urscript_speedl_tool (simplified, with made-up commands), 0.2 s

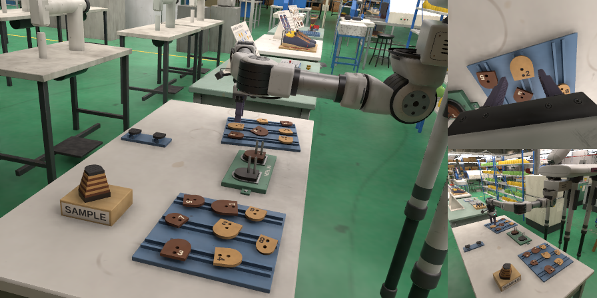R 89 433 1334, 1 100 0, 15 0 99, 64. Base. Camera 494, 3 39 92, 100 -8 0

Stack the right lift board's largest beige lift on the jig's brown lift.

speedl(in_tool([0.001, 0.003, 0.006, 0.00, 0.00, 0.00]), a=5)
rq_move(107)
set_base([0.000, 0.000, 0.00])
